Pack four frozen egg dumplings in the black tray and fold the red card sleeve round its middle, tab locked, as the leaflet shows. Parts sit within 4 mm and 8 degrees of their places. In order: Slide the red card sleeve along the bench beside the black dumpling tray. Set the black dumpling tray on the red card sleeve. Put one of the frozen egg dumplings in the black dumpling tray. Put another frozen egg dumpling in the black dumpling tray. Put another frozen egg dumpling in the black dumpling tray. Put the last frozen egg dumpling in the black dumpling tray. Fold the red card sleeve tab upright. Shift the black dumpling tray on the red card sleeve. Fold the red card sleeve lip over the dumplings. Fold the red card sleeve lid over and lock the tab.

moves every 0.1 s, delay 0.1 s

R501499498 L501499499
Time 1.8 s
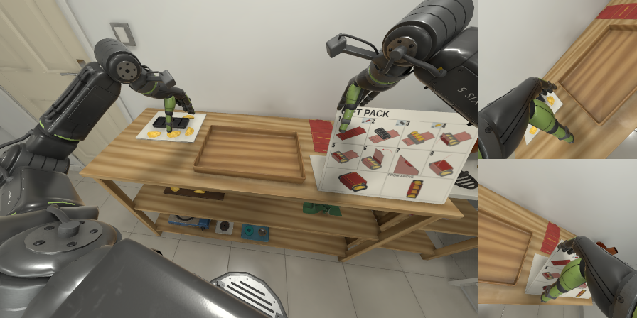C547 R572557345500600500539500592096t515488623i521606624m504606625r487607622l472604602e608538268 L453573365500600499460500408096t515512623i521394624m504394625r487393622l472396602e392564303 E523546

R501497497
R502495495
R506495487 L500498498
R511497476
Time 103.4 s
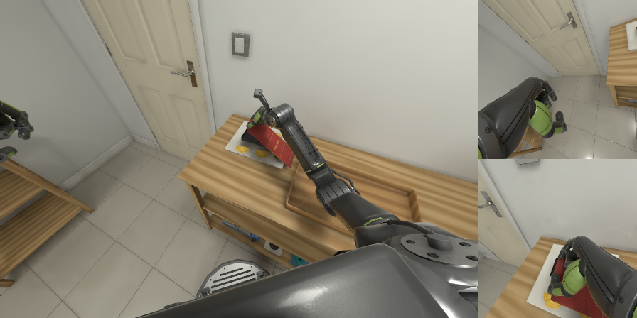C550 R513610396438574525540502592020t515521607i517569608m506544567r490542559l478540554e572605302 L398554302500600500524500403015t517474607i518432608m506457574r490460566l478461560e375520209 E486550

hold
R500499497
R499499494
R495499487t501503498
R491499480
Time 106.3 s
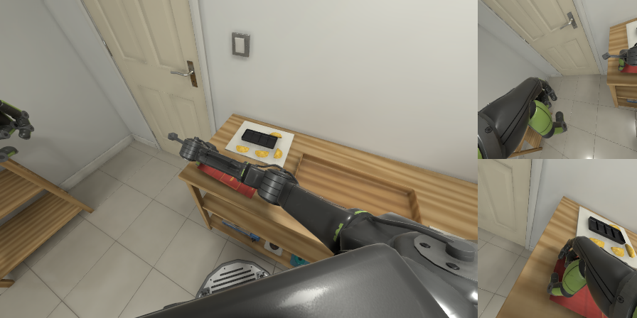C550 R461644369481598507549503587020t517522607i517569608m506544567r490542559l478540554e526594307 L399554302500600500524500403015t517474607i518432608m506457574r490460566l478461560e376519209 E486550

R500508500498500497500e490490502
R501504500499500498500e494494502
Re497497501
hold
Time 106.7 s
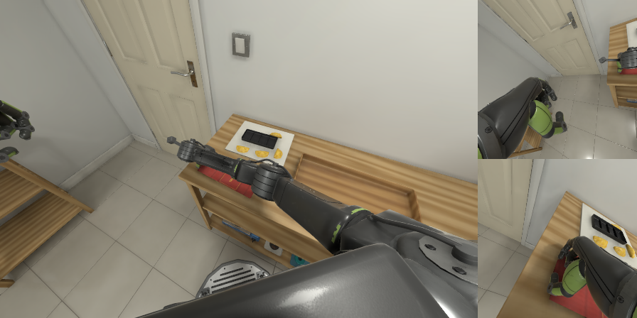C550 R460648369486599505549503587020t517522607i517569608m506544567r490542559l478540554e523592308 L399554302500600500524500403015t517474607i518432608m506457574r490460566l478461560e376519209 E486550

hold
hold
R501501499
Rt499502499i501496498e499497501
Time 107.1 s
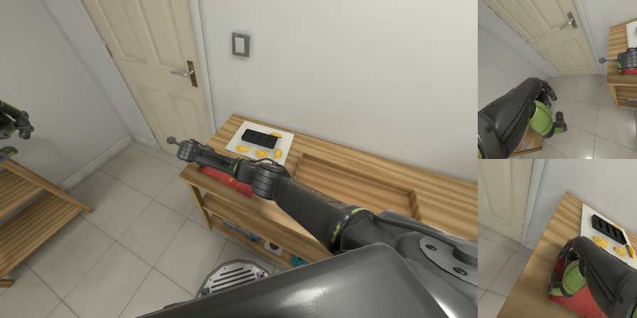C550 R460648369486599505549503587020t517522607i517569608m506544567r490542559l478540554e523592308 L399554302500600500524500403015t517474607i518432608m506457574r490460566l478461560e376519209 E486550

R501500499t499501500i500498500
Rt500499500i500501500
R502499499t500496500i500503500
Rt498495500i499506500
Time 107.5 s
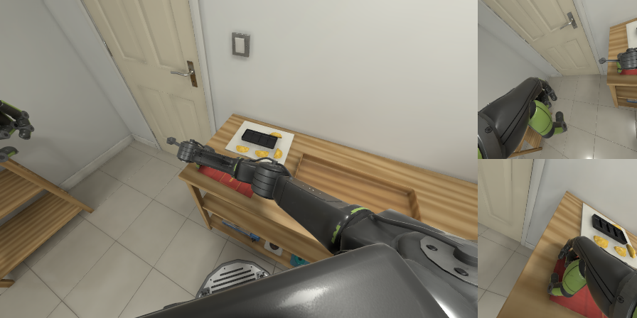C550 R460648369486599505549503587022t517520607i517570608m506544567r490542559l478540554e523591309 L399554302500600500524500403015t517474607i518432608m506457574r490460566l478461560e376519209 E486550

Rt499492502i499511500m500500503r500500502l500500502
Ri498511500m500500505r500500503l500500503
Rt500495502i499509500m500500506r500500504l500500503
R501499499i500501500m500500505l500500503
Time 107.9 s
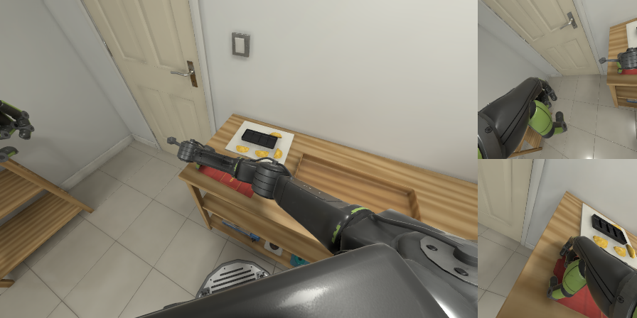C550 R461648369486599505549503587033t516515608i515582608m506544571r490542562l478540556e524591309 L399554302500600500524500403015t517474607i518432608m506457574r490460566l478461560e376519209 E486550

R500495499t499496502i500497500r500500502
R500488499r500500502e501493505
R501479499t500501499i500498500l501500501e504487510
R502474499t501503498e505484512
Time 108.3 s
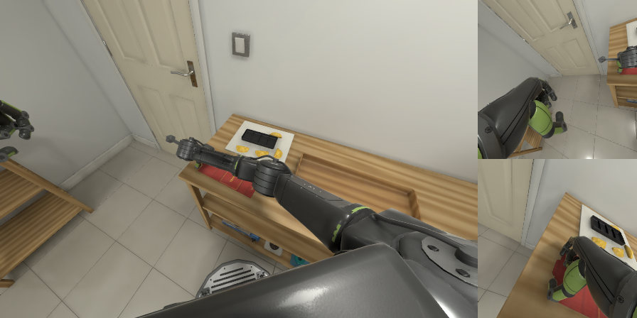C550 R461644369486599505549503587035t515511610i516579608m506544574r490541564l478540558e525589311 L399554302500600500524500403015t517474607i518432608m506457574r490460566l478461560e376519209 E486550

R502475499r500499501e504483512
R501479499t500502499l500499501e502484510
R501488499t500501499
Rr500499501
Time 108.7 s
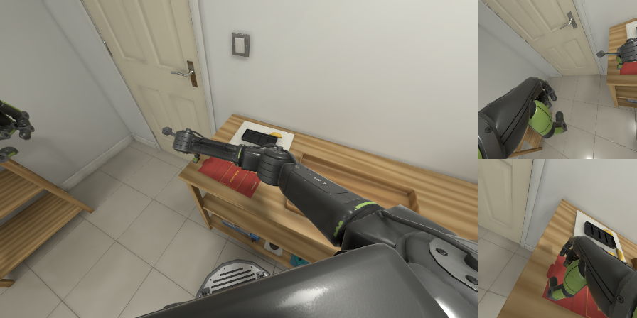C550 R460636369486599505549502587032t516515608i516579608m506544574r490541565l479539559e527583315 L399554302500600500524500403015t517474607i518432608m506457574r490460566l478461560e376519209 E486550

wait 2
R501498499t500500501i500501502m500500501
Rt501496508i501506510m500501512
Rt502487515i502516516m499514535
Rt499478514i505522513m499537547
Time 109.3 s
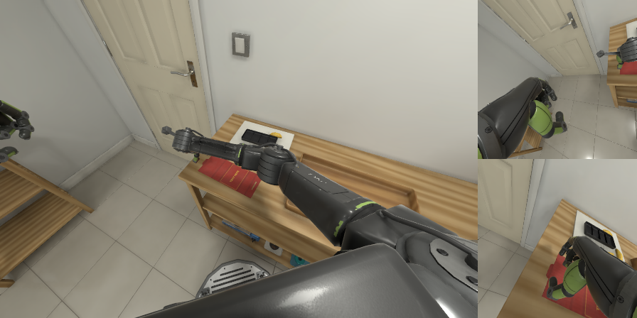C550 R460636369486599505549503587041t517510616i516587619m506545588r490540566l479539559e527583315 L399554302500600500524500403015t517474607i518432608m506457574r490460566l478461560e376519209 E486550

Rt499478507i505516506m500557537
Rt499486501i506507501m501543518
Rt500495500i504504500m501527502
Rt499497500m501512500
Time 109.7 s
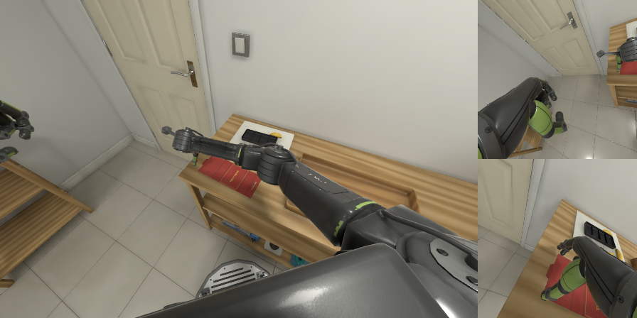C550 R460635369486599505549503587096t516489623i523604625m506599626r490540566l479539559e527583315 L399554302500600500524500403015t517474607i518432608m506457574r490460566l478461560e376519209 E486550

hold
Rm500504500
hold
R501496500
R501492500e499493503
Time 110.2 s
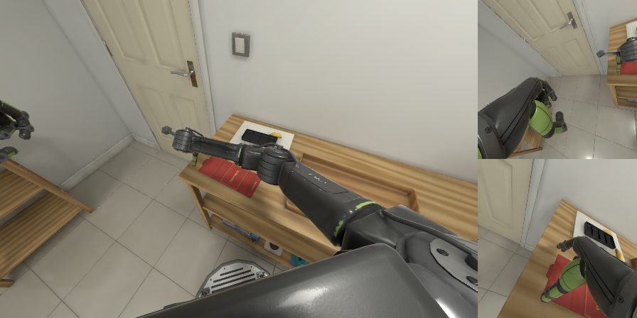C550 R460635369486599505549503587096t515488623i524604625m506606626r490540566l479539559e527583315 L399554302500600500524500403015t517474607i518432608m506457574r490460566l478461560e376519209 E486550

R503492500e501491505
R506495501e503493505
R514497505499500499500e510495505
R524498511499499499500
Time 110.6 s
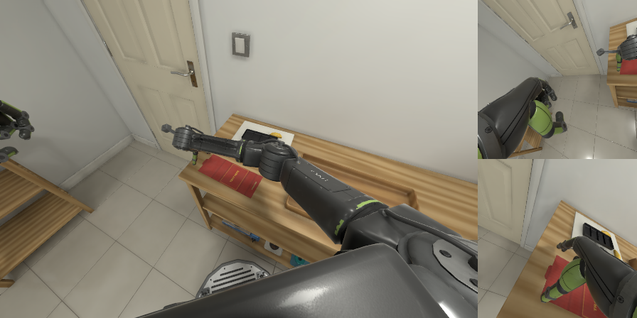C550 R462633370486599505549502587096t515487623i524604625m506606625r490540566l479539559e530580317 L399554302500600500524500403015t517474607i518432608m506457574r490460566l478461560e376519209 E486550

R536499517499498498500
R546499522499498497500
R551499525499498497500
R552499525499498497500
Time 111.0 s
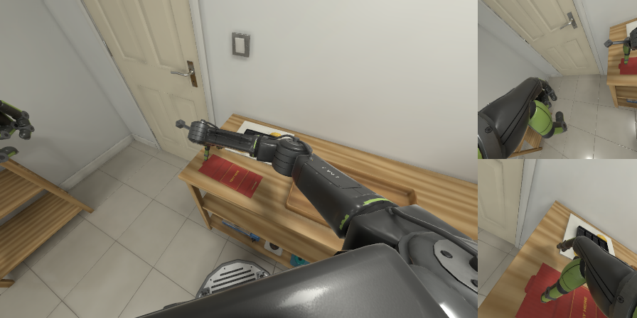C550 R478633378490599503547502588096t515487623i524604625m506606625r490540566l479539559e544580321 L399554302500600500524500403015t517474607i518432608m506457574r490460566l478461560e376519209 E486550

R552499525499498497500
R552499526499498497500
R552498526500498497500
R552498526500498497500
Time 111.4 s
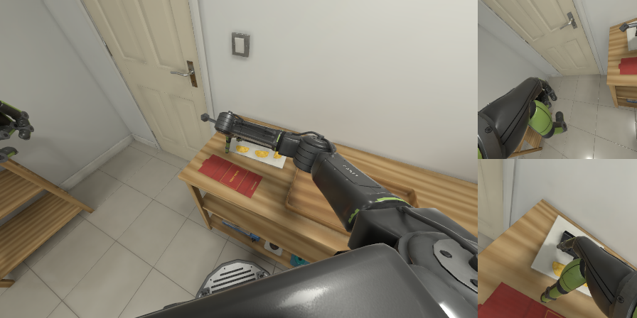C550 R500633389494600501544502590096t515487623i524604625m506606625r490540566l479539559e557579322 L398554302500600500524500403015t517474607i518432608m506457574r490460566l478461560e375520208 E486550

R552499526499498497500e523492501
R551499525499498497500e520491501
R543499521500498498500e516494500
R535500517501499498500
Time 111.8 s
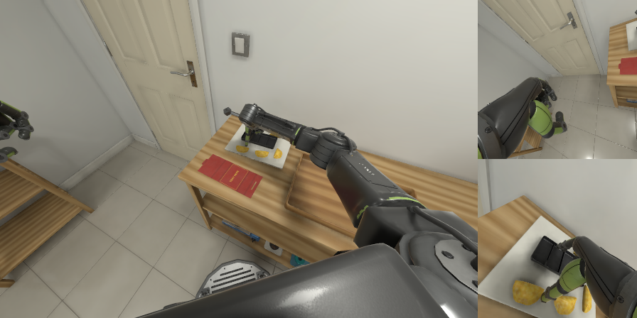C550 R522633400499600500541501591096t515487623i524604625m506606625r490540566l479539559e566576322 L398554302500600500524500403015t517474607i518432608m506457574r490460566l478461560e375520208 E486550

R524501511
R512501505500499499500
R504500501
R502499500
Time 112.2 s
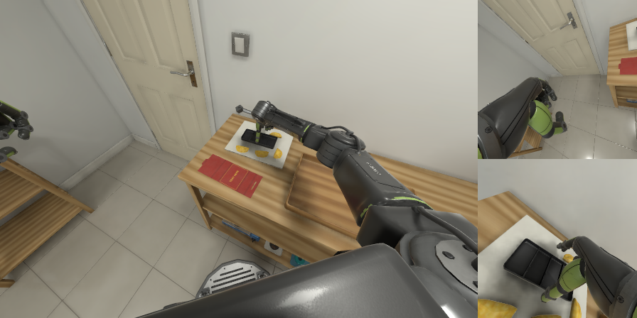C550 R530634405500600500539500592096t515487623i524604625m506606625r490540566l479539559e568575322 L398554302500600500524500403015t517474607i518432608m506457574r490460566l478461560e375520208 E486550

R501499499
hold
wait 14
R500500499
R499501498
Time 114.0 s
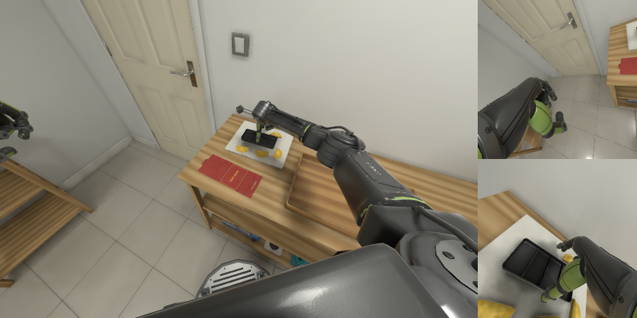C550 R530634405500600500539500592096t515487623i524604625m506606625r490540566l479539559e568575322 L398554302500600500524500403015t517474607i518432608m506457574r490460566l478461560e375520208 E486550

R498502497
R498502497
R499503497
R500504498
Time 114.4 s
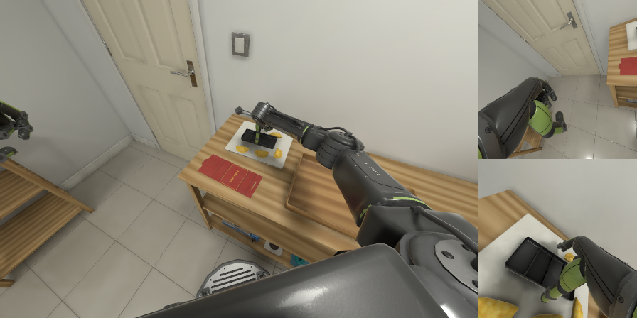C550 R529635404500600500540500592096t515487623i524604625m506606625r490540566l479539559e568576321 L398554302500600500524500403015t517474607i518432608m506457574r490460566l478461560e375520208 E486550

R500505499
R501505499
R501505499
R501505499
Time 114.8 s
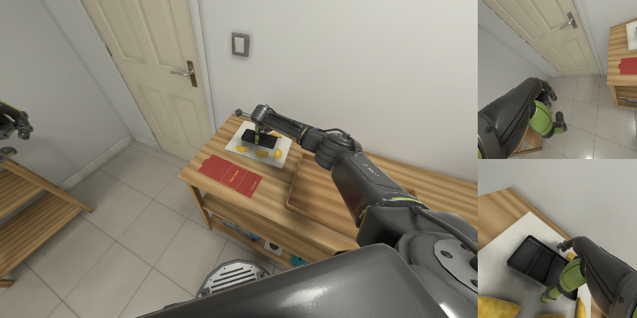C550 R529638404500600500539500592096t515487623i524604625m506606625r490540566l479539559e567577321 L398554302500600500524500403015t517474607i518432608m506457574r490460566l478461560e375520208 E486550

R501504499
R502504499
R501505499
R501505500
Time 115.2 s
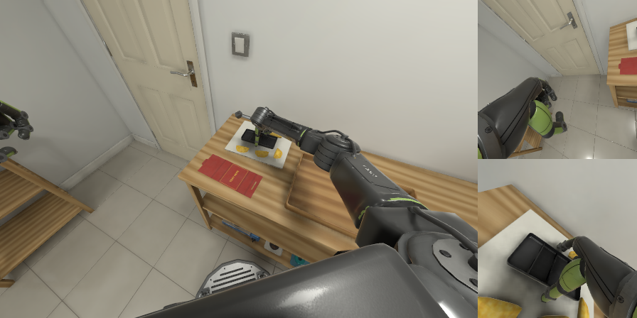C550 R529640404500600500539500592096t515487623i524604625m506606625r490540566l479539559e566579321 L398554302500600500524500403015t517474607i518432608m506457574r490460566l478461560e375520208 E486550

R501504500
R501504499
R501499499
Rm501500500
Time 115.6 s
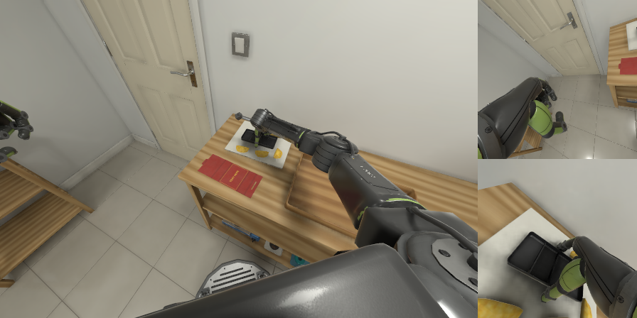C550 R529642404501600500539500592096t515487623i524604625m506607625r490540566l479539559e566579321 L398554302500600500524500403015t517474607i518432608m506457574r490460566l478461560e375520209 E486550

hold
hold
hold
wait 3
R501497499
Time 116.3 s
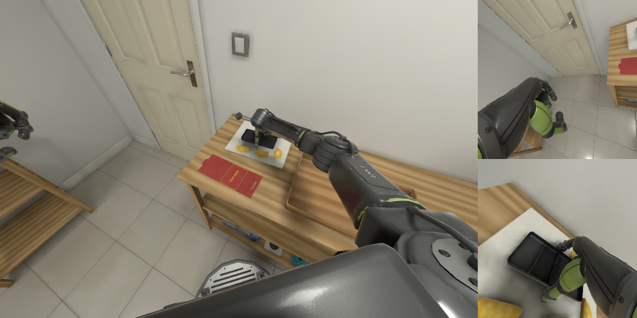C550 R529642404500600500539500592096t515488623i524604625m507606625r490540566l479539559e566579321 L398554302500600500524500403015t517474607i518432608m506457574r490460566l478461560e375520208 E486550

R501496499500500501500t500511501i500494500m500494500
Rt500516501i500488500m500488500
Rt500514501i500488500m500488500
Rt500506500i500495500m500490500
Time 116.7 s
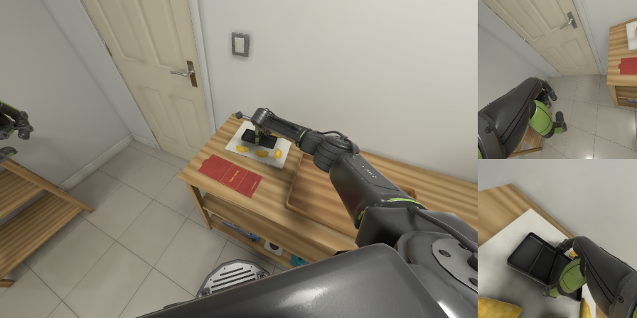C550 R529641404500600500539500592081t515500624i524595625m507596625r490540566l479539559e566579321 L398554302500600500524500403015t517474607i518432608m506457574r490460566l478461560e375520208 E486550

Rt500501500i500500501
Rt500507501i500496501m500499500
Rt500512501i500493501m500498500r500501498l500500498
Rt500517501i500492500m500496500r500500497l501500497
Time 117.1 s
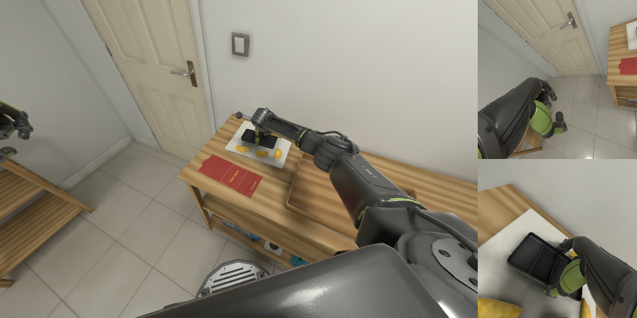C550 R529641404500600500539500592079t515500624i524594626m507595625r490540566l478539559e566579321 L398554302500600500524500403015t517474607i518432608m506457574r490460566l478461560e375520208 E486550

Rm500494500
Rt501515500r500500497l501501497
Ri499492501r500500497
Rl500500498
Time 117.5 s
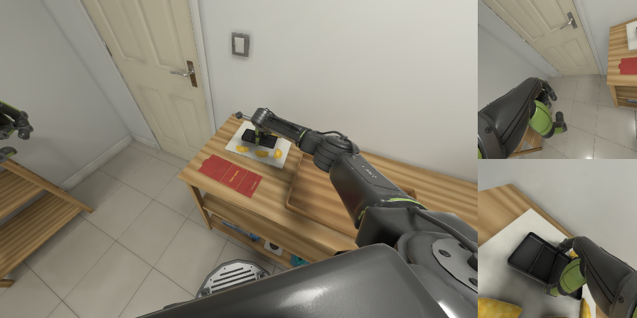C550 R529641404500600500539500592078t514501624i524594625m507595625r490540562l479540555e566579321 L398554302500600500524500403015t517474607i518432608m506457574r490460566l478461560e375520208 E486550

Rr500500497l500500498
R501497499
R501489499r500500497l500501498
R501479499
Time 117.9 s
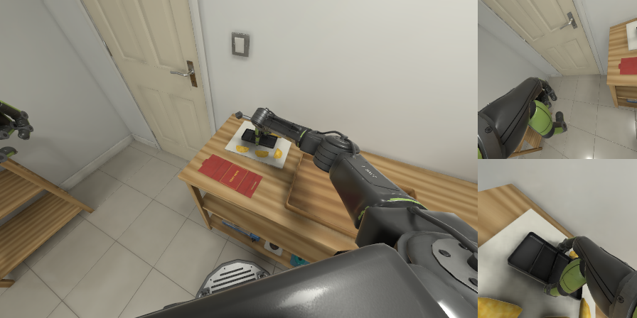C550 R529639404500600500539500592078t514501624i524595625m507595625r491540559l479540553e567578321 L398554302500600500524500403015t517474607i518432608m506457574r490460566l478461560e375520208 E486550

R501474499
R500474497500499500500r499501499l500501499
R497482492500495500500
R494491486500490500500
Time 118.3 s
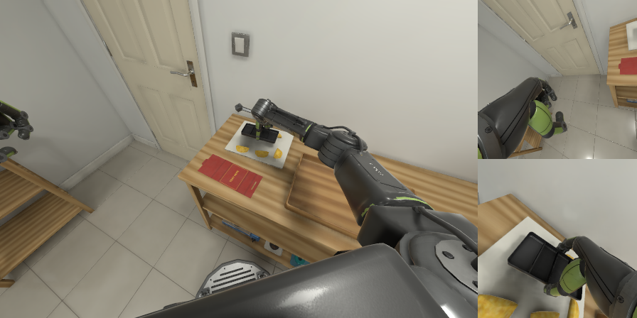C550 R528630403500600500537500593078t514501624i524595625m507595625r490541557l478541552e571575321 L398554302500600500524500403015t517474607i518432608m506457574r490460566l478461560e375520208 E486550

R487498475500482500500i499491501r500501499l500501499
R481499464500474500500e529501490
R475499454500467500500e531500489
R473499450500464500500t502514501r500502499e528499489
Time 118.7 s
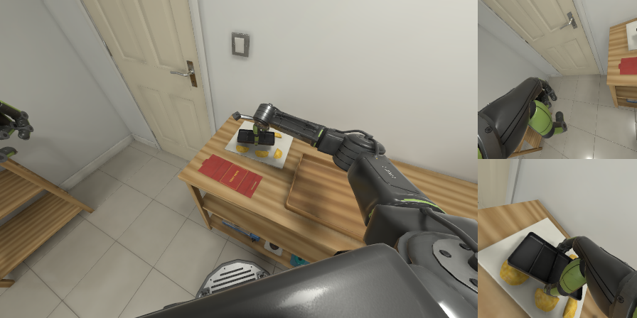C550 R520629389500600501502499600078t514501624i523594625m507595625r490541556l478542551e582576317 L398554302500600500524500403015t517474607i518432608m506457574r490460566l478461560e375520208 E486550

R471500448499462500500
R471500448499461500500
R471500448499461501500
R472500449499463501500
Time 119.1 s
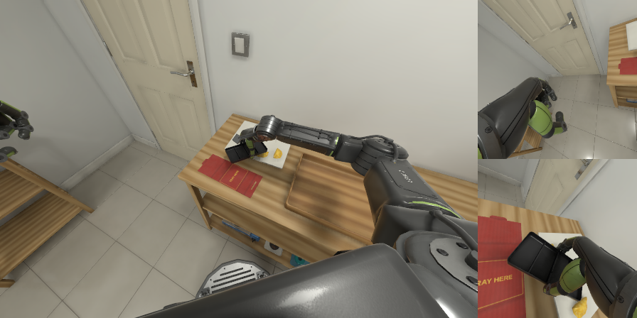C550 R508629367500600500447500585078t516501624i523594625m507595625r490543556l478542551e590575314 L398554302500600500524500403015t517474607i518432608m506457574r490460566l478461560e375520209 E486550

R474501453500465500500
R477503459500469500500t500514500i500491501
R484510471499479501500
R490517482499487501500
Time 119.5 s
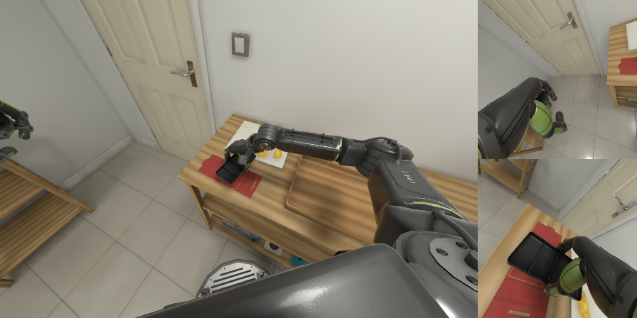C550 R498631350500600500416500555078t515501624i524594625m507595625r490543556l478542551e591576313 L398554302500600500524500403015t517474607i518432608m506457574r490460566l478461560e375520209 E486550

R496517491500493500500e497504500
R499511497500498500500
R501504500
R501502499
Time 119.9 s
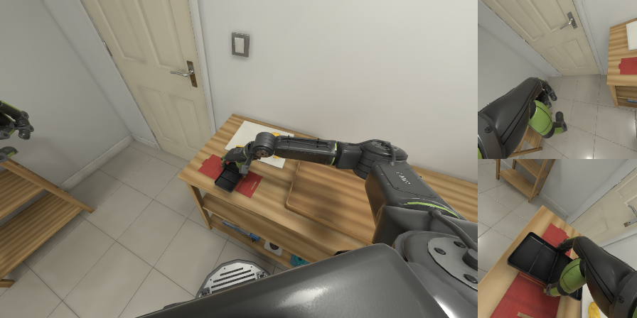C550 R497637348500600500413500550078t515501624i524594625m507595625r490543556l478542551e590577313 L398554302500600500524500403015t517474607i518432608m506457574r490460566l478461560e375520209 E486550

hold
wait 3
R501498500
hold
hold
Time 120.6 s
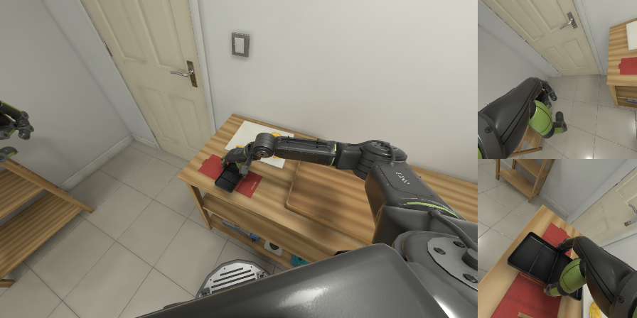C550 R497637348500600500413500550078t515501624i524594625m507595625r490543556l478542551e590578313 L398554302500600500524500403015t517474607i518432608m506457574r490460566l478461560e375520209 E486550

hold
R500500500
R500501502
R501503502
R501504501
R501505499
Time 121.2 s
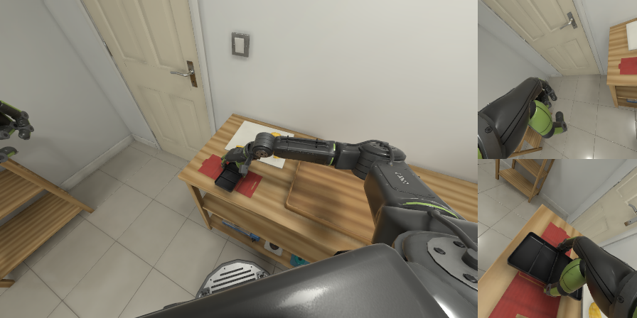C550 R497638349500600500413500550078t515501624i524594625m507595625r490543556l478542551e589578313 L398554302500600500524500403015t517474607i518432608m506457574r490460566l478461560e375520209 E486550

R501505499
R501505499
R501504499
R501504499
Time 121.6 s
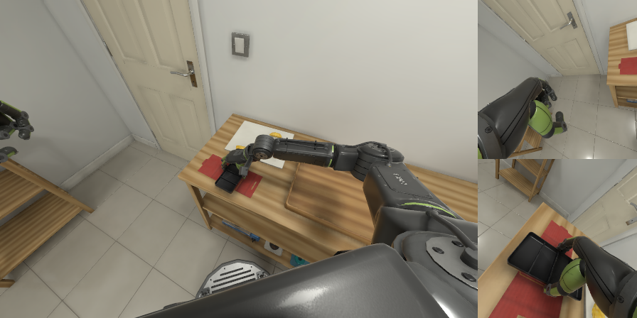C550 R497641349500600499413500550078t515501624i524594625m507595625r490543556l478542551e589579313 L398554302500600500524500403015t517474607i518432608m506457574r490460566l478461560e375520209 E486550

R501504500
R501505500
R501504500
R501504499
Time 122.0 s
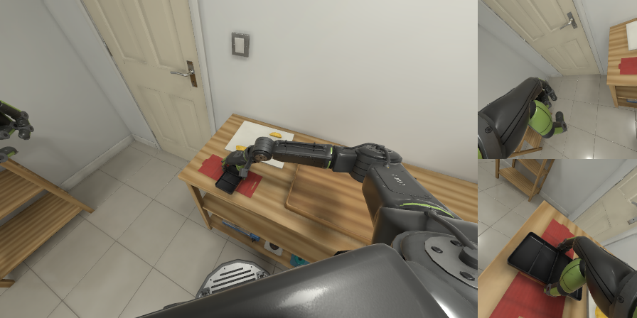C550 R497643349500600499413500550078t515501624i524594625m507595625r490543556l478542551e589580313 L398554302500600500524500403015t517474607i518432608m506457574r490460566l478461560e375520209 E486550

R501499499
hold
hold
hold
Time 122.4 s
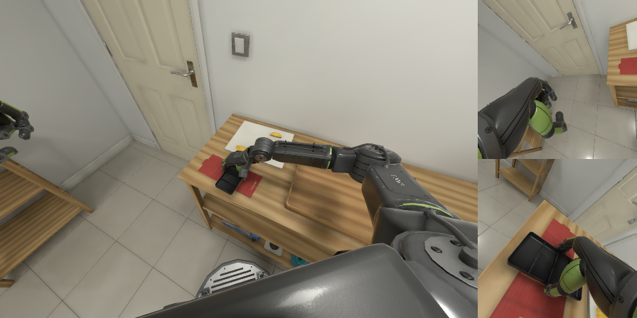C550 R497643349500600500413500550079t515501624i524594625m507595625r490543556l478542551e589580313 L398554302500600500524500403015t517474607i518432608m506457574r490460566l478461560e375520209 E486550

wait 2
Rt500511500i499494500m500496500
Rt500504500i500498500m500499500
Rt500499500i500501500m500501500
Rt500497500i500503500m500503500
Rt500495500i500505500m500505500
Rt500491500i500507500m500509500r500498504l501498503
Rt500493500i500505500m500505500l500499503
Rr500498507l500499504
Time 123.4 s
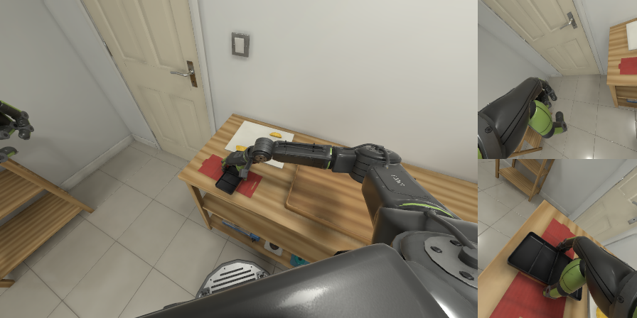C550 R497643349500600500413500550095t515492624i524602625m507602625r490542558l478541552e589580313 L398554302500600500524500403015t517474607i518432608m506457574r490460566l478461560e375520209 E486550

Rr500500504l500499502
Rt500501500r500500504l501497504
Rr500500502l501498503
Rr500500502l501499503
